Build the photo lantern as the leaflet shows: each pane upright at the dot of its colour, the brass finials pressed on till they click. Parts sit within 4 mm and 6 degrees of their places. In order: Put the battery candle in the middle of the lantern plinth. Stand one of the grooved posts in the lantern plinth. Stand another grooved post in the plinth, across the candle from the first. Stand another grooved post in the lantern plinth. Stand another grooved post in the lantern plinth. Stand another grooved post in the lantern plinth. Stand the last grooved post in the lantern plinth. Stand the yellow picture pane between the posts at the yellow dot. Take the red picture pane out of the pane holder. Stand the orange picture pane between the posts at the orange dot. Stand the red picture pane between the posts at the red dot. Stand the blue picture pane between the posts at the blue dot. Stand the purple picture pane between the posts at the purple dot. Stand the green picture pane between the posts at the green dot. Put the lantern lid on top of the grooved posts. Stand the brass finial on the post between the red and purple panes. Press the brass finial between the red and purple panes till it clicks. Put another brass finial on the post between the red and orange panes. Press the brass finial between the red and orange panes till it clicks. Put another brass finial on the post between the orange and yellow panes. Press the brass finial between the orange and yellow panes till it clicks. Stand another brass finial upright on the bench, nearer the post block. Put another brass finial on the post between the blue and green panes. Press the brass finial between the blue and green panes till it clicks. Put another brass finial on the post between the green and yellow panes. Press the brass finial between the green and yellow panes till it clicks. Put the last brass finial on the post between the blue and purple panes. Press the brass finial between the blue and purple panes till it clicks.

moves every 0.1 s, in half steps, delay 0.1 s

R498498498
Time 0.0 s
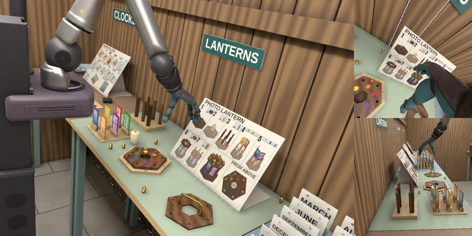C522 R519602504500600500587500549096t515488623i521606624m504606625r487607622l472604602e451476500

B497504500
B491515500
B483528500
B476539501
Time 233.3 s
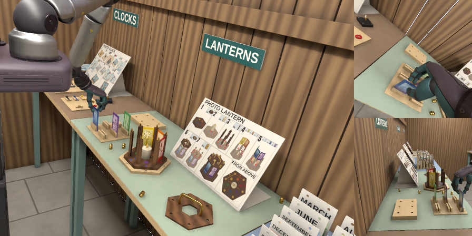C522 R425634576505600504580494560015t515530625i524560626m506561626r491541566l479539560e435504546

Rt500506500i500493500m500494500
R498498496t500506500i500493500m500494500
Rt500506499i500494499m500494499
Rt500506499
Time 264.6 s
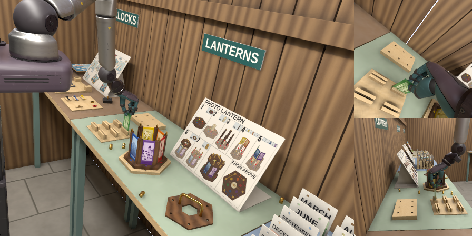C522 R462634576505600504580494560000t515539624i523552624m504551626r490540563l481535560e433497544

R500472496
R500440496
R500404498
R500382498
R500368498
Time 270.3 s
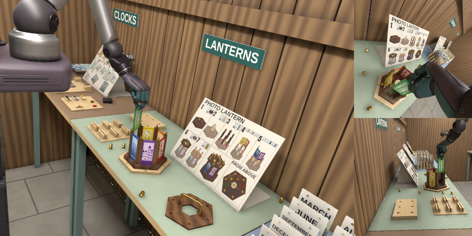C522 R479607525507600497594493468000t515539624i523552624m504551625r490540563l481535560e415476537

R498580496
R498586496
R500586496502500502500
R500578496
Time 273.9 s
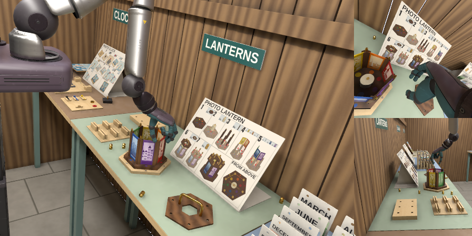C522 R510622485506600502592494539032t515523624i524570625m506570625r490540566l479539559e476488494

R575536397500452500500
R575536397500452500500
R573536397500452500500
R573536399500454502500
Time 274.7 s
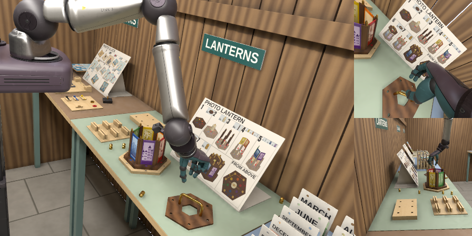C522 R534636453503600505559494581032t515523624i524570625m506570625r490540566l479539559e490513464

R507536487
R502518498500496498500
hold
hold
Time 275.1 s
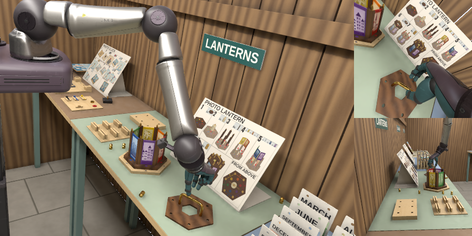C522 R536640451503600505555495583032t515523624i524570625m506570625r490540566l479539559e490518462

hold
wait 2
R496498502
hold
R496498502
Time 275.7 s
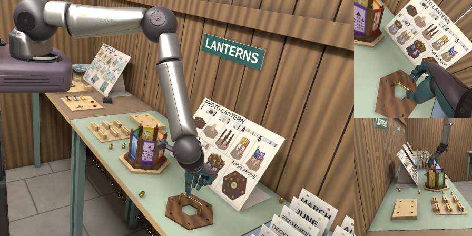C522 R536640451503600505555494583032t515523624i524570625m506570625r490540566l479539559e490518462

hold
hold
R502516496
R503532494498502500500
R503544492
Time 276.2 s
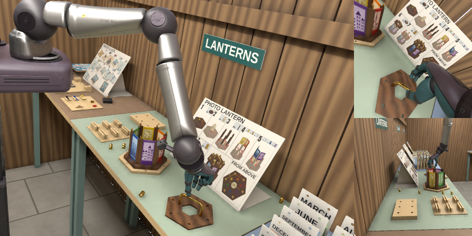C522 R536643451503600504555495583032t515523624i524570625m506570625r490540566l479539559e491521462

R502540496
R498528498
R498512500500500500500
hold
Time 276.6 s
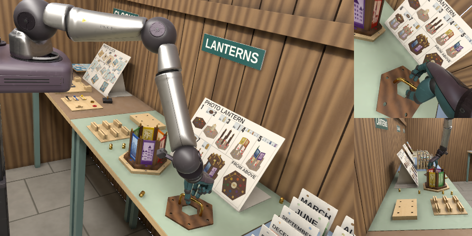C522 R536648450503600504556495583032t515523624i524570625m506570625r490540566l479539559e491526461

hold
hold
R496502500t500512500i500490500m500488500
hold
R498502498t500512500i500489500m500489500
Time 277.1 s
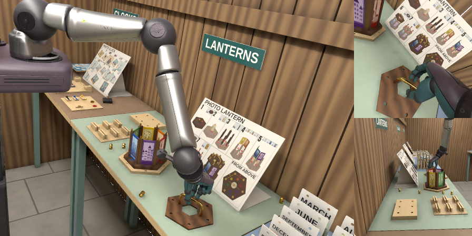C522 R536649450503600504556495583016t515531624i524563625m506562625r490540566l479539559e491526461

Rt500504500i499496500m500495500
Rt500503500i500496500
Rt501505498i499499500m500497499r500500499
Rt502515494i499494498m499493496r500500497l500500498
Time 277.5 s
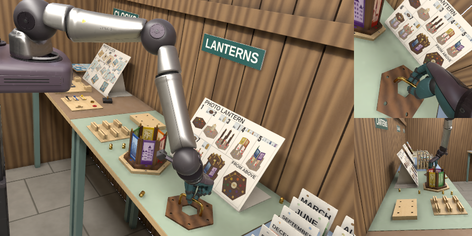C522 R536649450503600504556495583007t515536624i524558625m506557626r490540566l479539559e491526460

Rt502521491i498492496m499490494
Rt501516493m499491495r500500497l501500497
Rt500510496i499492497m500494498r500500497
Rt502513495m500494498l501501498
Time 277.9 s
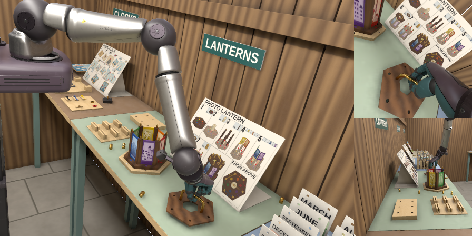C522 R536649450503600504556495583000t516546620i523554623m506551622r490540562l479539556e491526460

Rt499491504i501505502m501505503r500500504l500500503
Rt500500501i499501500m500501500r500500503l500500502
Rt501507496i499497498m500497498r499501499l500500499
Rt501508497i499496499m500496498r500500497
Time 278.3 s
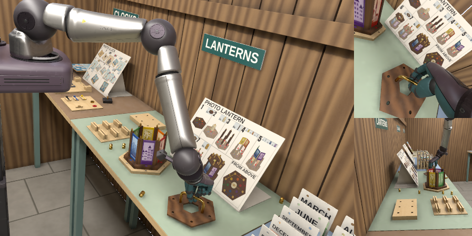C522 R536649450503600504556495583000t516544622i523556624m506553623r490540564l479540557e491526460

Rt500505498r500500497
Rr500500499l502498501
hold
hold
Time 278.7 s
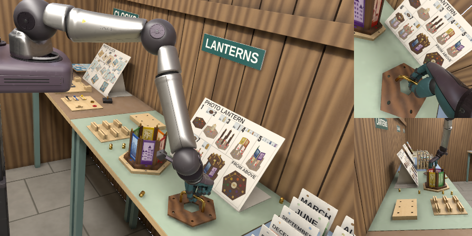C522 R536649450503600504556495583000t516544622i523555624m506552623r490540561l480538557e491526460

Rl501498502
Rl501498502
hold
Rl502499502
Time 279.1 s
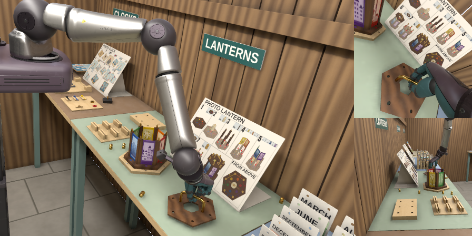C522 R536649450503600504556495583000t516544622i523555624m506552623r490540561l480536558e491526460

Rl502499502
hold
hold
R496476500
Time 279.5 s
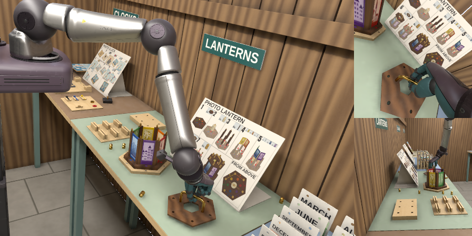C522 R536649450503600504556495583000t516544622i523555624m506552623r490541562l481535560e491526460

R496456500
R498442502
R498446502
R498462502
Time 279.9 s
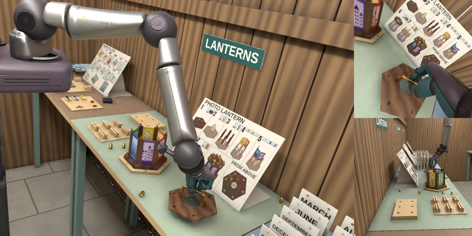C522 R536641450503600504556495583000t516544622i523555624m506552623r490541562l481535560e490520462

hold
hold
hold
hold
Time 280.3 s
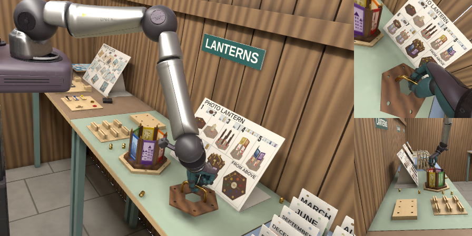C522 R536639450503600504556495583000t516544622i523555624m506552623r490541562l481535560e490518462

hold
hold
R493474507500504500500
R486450519500506500500
